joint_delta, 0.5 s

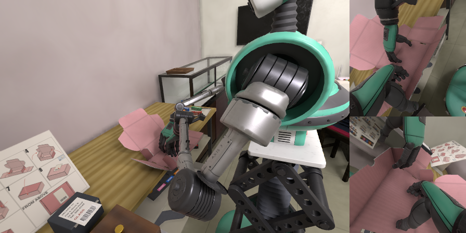R joints 55 34 -78 80 88 -46 -47, 472 -40 16, 2 1 -100, 17 99 1, 82, tips 15 -2 124, 21 93 126, 3 97 125, -12 96 122, -27 97 106. L joints 28 35 -56 119 27 -85 32, 354 62 64, -20 18 -96, -85 46 26, 73, tips 15 -2 125, 21 -91 126, 4 -90 126, -13 -91 122, -27 -92 108. Torso joints 333. Base. Camera 12 623 563, 49 -77 -41, -86 -49 -10

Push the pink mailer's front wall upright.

R489494498481507504480499t500501500i500502500m501498501r500500500l500500500 L585404486304571459432500t500500500i500500500m500501500r500500500l500498500 T499 B500500500
